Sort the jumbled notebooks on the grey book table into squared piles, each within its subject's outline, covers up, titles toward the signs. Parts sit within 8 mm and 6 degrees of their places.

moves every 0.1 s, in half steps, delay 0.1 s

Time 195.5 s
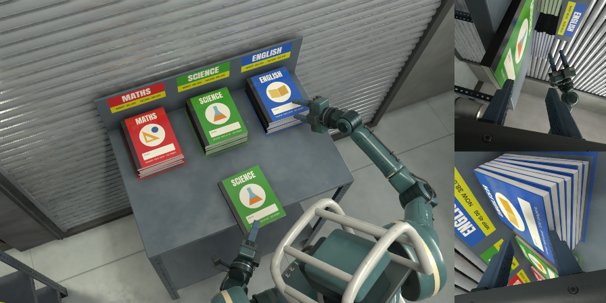C564 R562827450435553555520581446046e644807361 L529841350531516594505401515043e492825227

L500546474522492492500
L500556482520494494500
L502546508514496496500e484512534
L510526540e503524548
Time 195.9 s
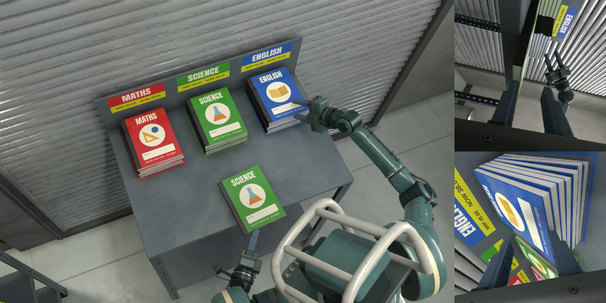C564 R562827450435553555520581446046e644807361 L529849347528504596501400504030e488825228

L515510558e519530552
L513502544500500500500e508520540
Le486506524
Le472498516
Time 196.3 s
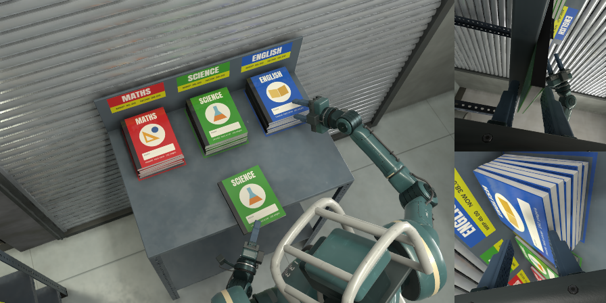C564 R562828450435553555520581446046e644807361 L532853356527500596500400500030e489830238

Le468496516
Le464494520
Le462492524
Le458492530
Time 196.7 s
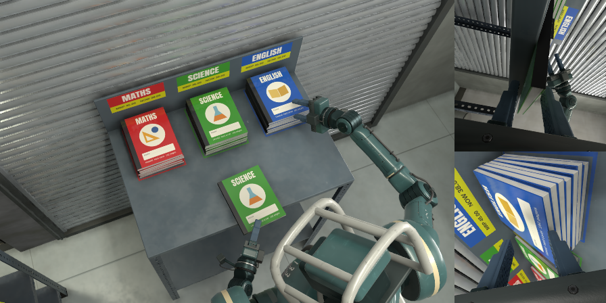C564 R562827450435553555520581446046e644807361 L532853356527501596500400500030e482829241

L500500500e456490533
Le456488537
Le456486541
Le457486546
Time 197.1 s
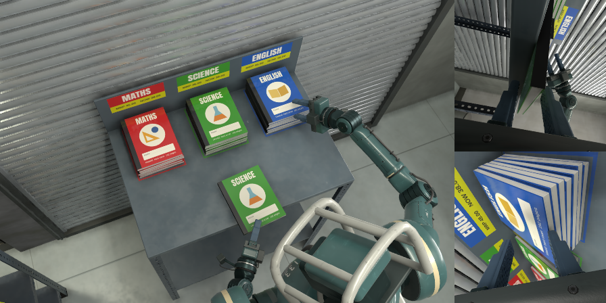C564 R562827450435553555520581446046e644807361 L532853356527501596500400500030e473827248

Le459484550
Le461482552
Le465482554
Le469480556
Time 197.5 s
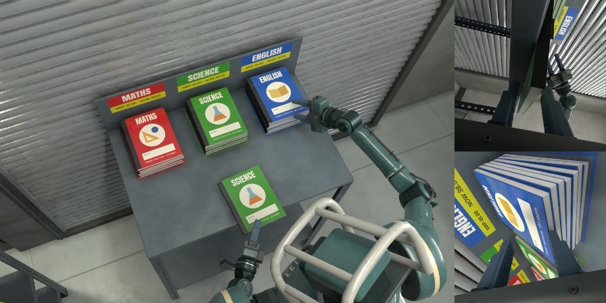C564 R562827450435553555520581446046e644807361 L532853356527500596500400500030e464823258

Le473478558
Le475478562
Le481478562
Le485476562
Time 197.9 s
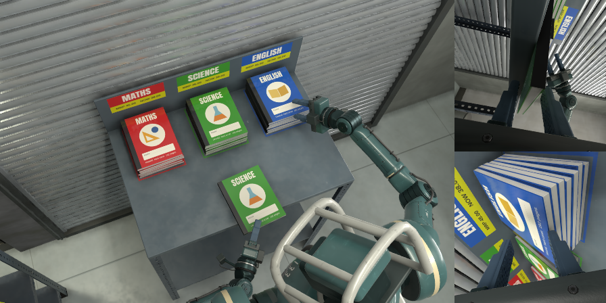C564 R562827450435553555520581446046e644807361 L531853356527500596501400500030e458818271

Le489474564
L502500502500500500470e493474564
L502500508e499484546
L504500512e504494522
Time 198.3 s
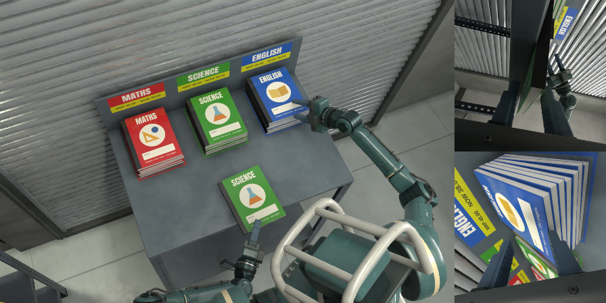C564 R562827450435553555520581446046e644807361 L532853356527500596500400500026e455813284

L504502508
L502500504
L500492500
L500478500
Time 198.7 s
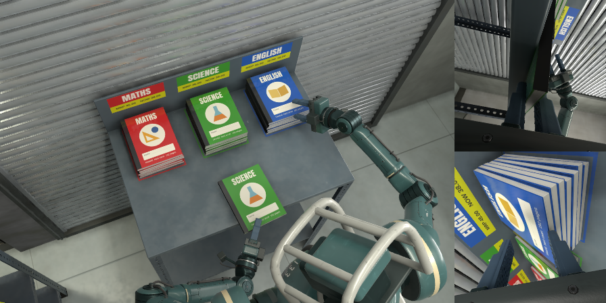C564 R562827450435553555520581446046e644806361 L532853358527500596500400500012e456812287

L502454508
L504434516
L506428522
L508434522e488480518
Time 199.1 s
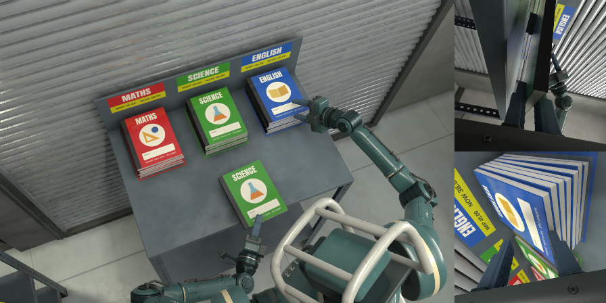C564 R562827450435553555520581446046e644806361 L532844360527501596500400501012e453810287

L506456516
L502482506
hold
hold
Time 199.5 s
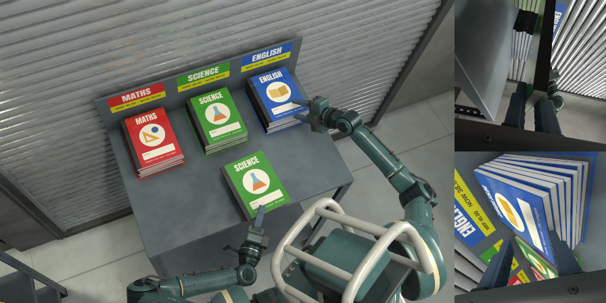C564 R562828450435553555520581445046e644807361 L533835363527501596500400501012e452807290

R514496482508504502500 L490490508504510490500
R528492462514506502500 L480482514506520480500
R541488442520508502500e559518439 L470474520510530482500
R547484433522508502520e561518425 L466468526512538492500
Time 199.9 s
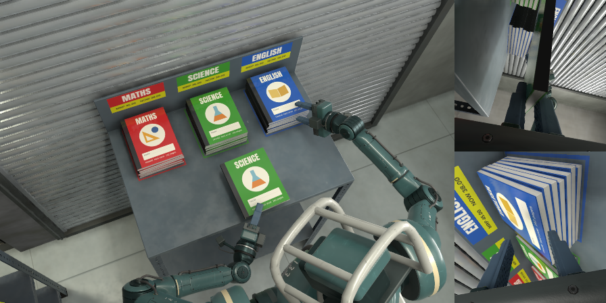C564 R565827446436549559518584449046e649808357 L531833365534497594493400499012e448803289

R555482425522510498500e561516415 L460466534514542510500
R557480423522510496500e555512411 L460466538516542528500
R555482423520510494500e545514409 L462466544519540548500
R553482429518512492500 L463466552523536566500
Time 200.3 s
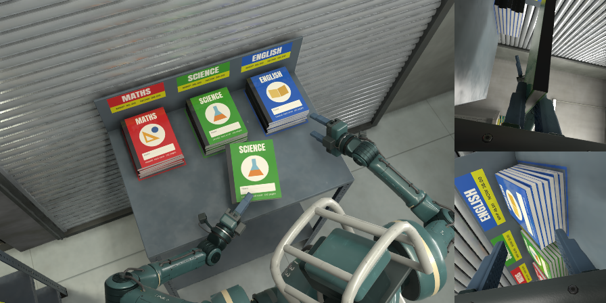C564 R576823430441539570516591463066e662811339 L523827371562493578498400492012e440787291

R549484439514512492500 L465468560529528580500e495390546
R541488450510510494500 L467470566533522588500e505394544
R522494472 L469472572533512584500e512420536
R508498490 L471474578531502576500
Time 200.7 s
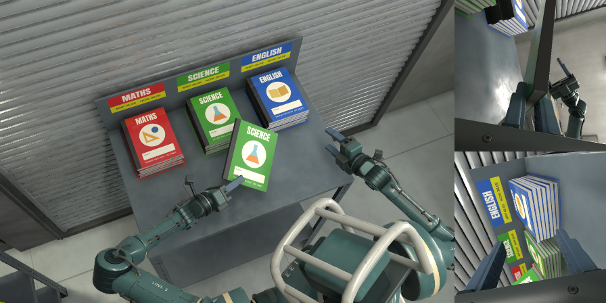C564 R586819417448534579518594472066e668813322 L516821383575521562548418470012e439764300

R502502500500502500500 L475478578523490554500
L477476582514478528500
L479480578502466494500
L479480574492458464500
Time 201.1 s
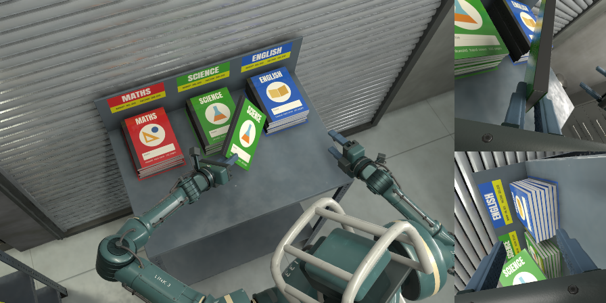C564 R588819415450534580518594472066e668813320 L510816401558540571579451463012e441761305

L475486568483452438500
L475486566477448416500
L475492560471446402500
L477498552467448398500
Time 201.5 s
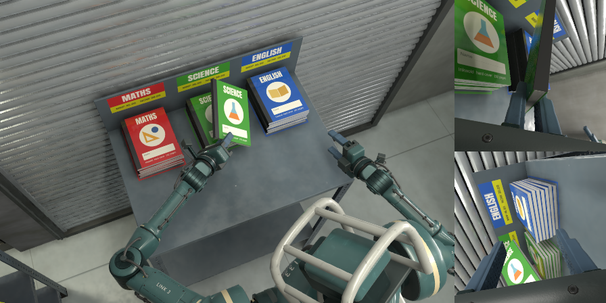C564 R588819415450534579518594472066e668813320 L506813416544530585560420497012e447787304

L480508542469456406500
L482512534475464420500
L488510520485478450500
hold
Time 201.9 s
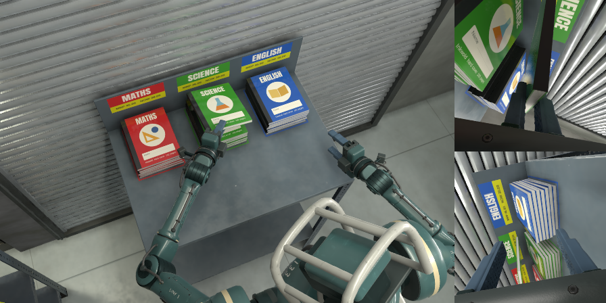C564 R588819415450534579518594472066e668813320 L502814426532526591494405529012e460805305

hold
hold
L498514506
L496530512502498500500
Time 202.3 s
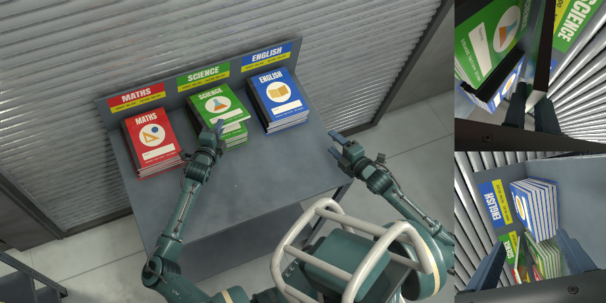C564 R588819415449534579518594472066e668813320 L501815427531526591486406531012e462807305

L498528510
L500518504500500500512
hold
L498500500500500500512
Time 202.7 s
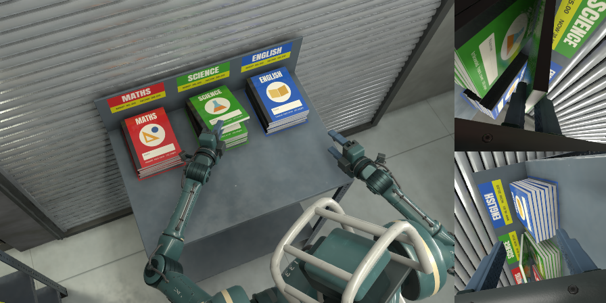C564 R588819415449534579518594472066e668813320 L501820429531526592485406531016e463807306

L498498500496500498500
L500500500490500494510
L502510496486500494500
L504522492486500494509
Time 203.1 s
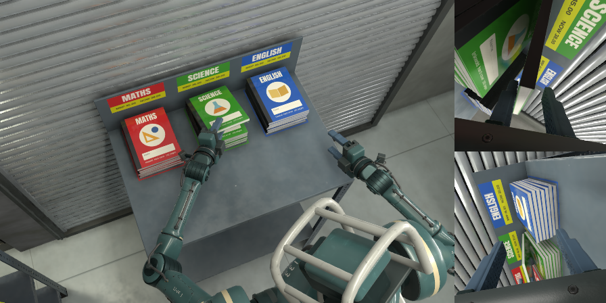C564 R588819415449534579518594472066e668813320 L500820429531528591484408534037e462806307

L504530490486500494500
L504534488486500494500
L504526488486500494500
L504518490486500494500
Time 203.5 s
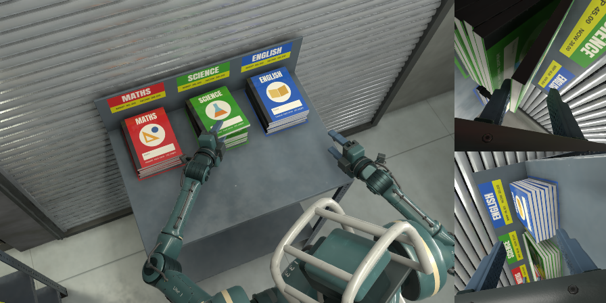C564 R588819415449534579518594472066e668813320 L501826427533536587479413544046e462806307

L508508486486500494500
L508502482488500494500
L510500478
L510500480
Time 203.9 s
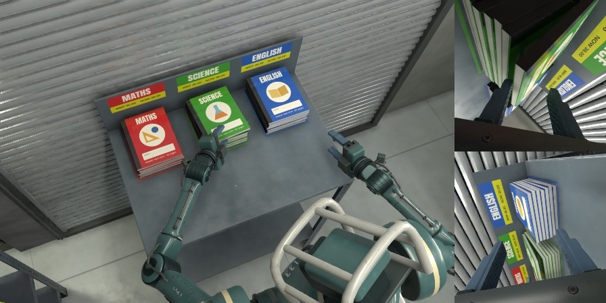C564 R588819415449534579518594472066e668813320 L503829424535543583475418552046e461806306

L500500500
L490500522
L492500522
hold
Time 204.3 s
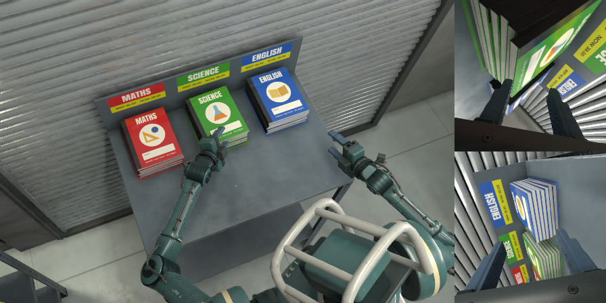C564 R588819415449534580518594472066e668813320 L503828424535543583475419553046e461806306

hold
L486498484506496498500
L470496466512494498500
L455494447516492498500
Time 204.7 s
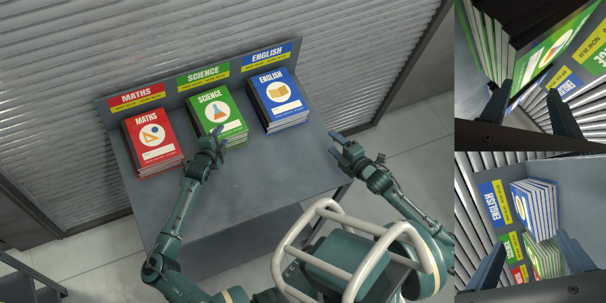C564 R588819415449534579518594472066e668813320 L501828423534542584474418551046e461806305

L447490435520488498520e479534414
L439492423520486500500e483536400
L433490417518486504500e487530394
L429488411514484510500e491520392
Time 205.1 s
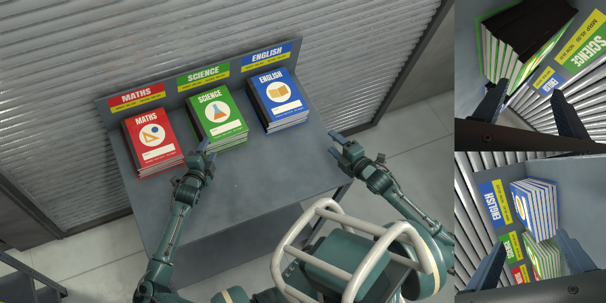C564 R588819415449534579518594472066e668813320 L490827410527530591470412538061e456813287

L427488407510482512500e495514390
R500500500 L425488403504480516500
L423490403500478520500
L427488407496478522500
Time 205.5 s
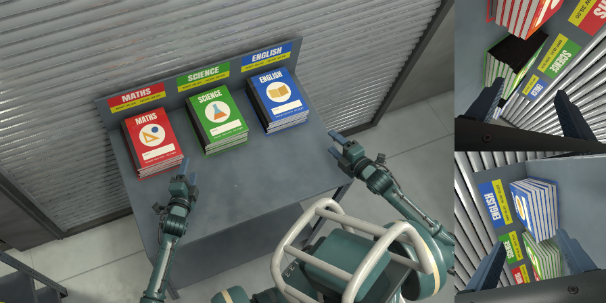C564 R588819415449534579518594472066e668814320 L474824389513525596474407528066e454816263

L427490409492478522500
L433490415490478522500
L441494425490480522500
L451494439488482520500e509484448
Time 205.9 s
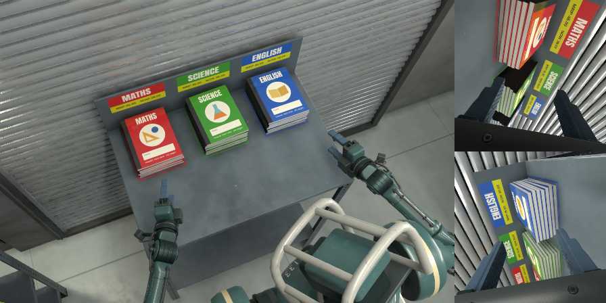C564 R587819415449534579518594472066e668813320 L459821370493530595485405529066e454811244

L461496452490486514500e508488462
L478498474494492508500e506494480
L492502492e502500494
Le502502502
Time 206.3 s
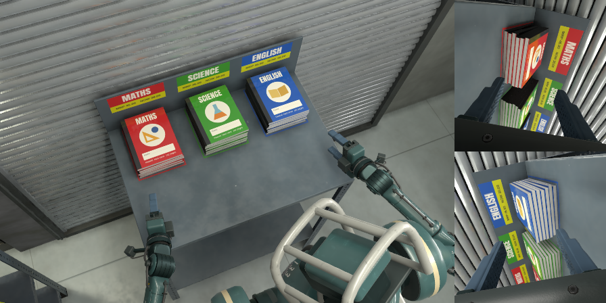C564 R588819415449534579518594472066e668813320 L451820360481535592493406534066e455808235

hold
hold
L500500500
hold
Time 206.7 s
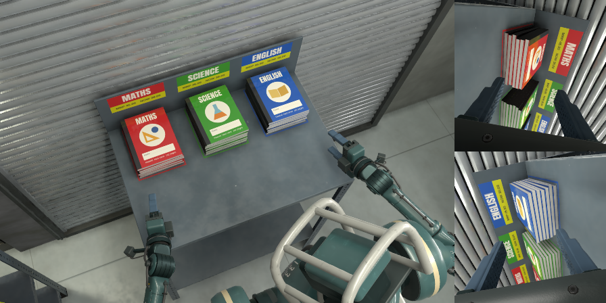C564 R588819415449534580518594472066e668813320 L451820360481535592493406534066e455808235

hold
hold
hold
hold
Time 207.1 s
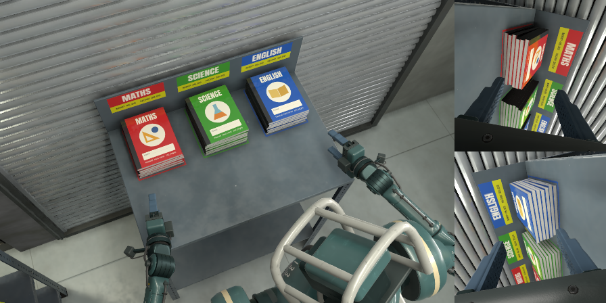C564 R588819415449534579518594472066e668813320 L451820360481535592493406534066e455808235

hold
hold
hold
hold
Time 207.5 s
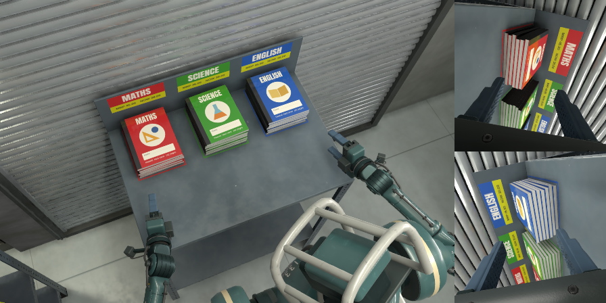C564 R588819415449534579518594472066e668813320 L451820360481535592493406534066e455808235

done
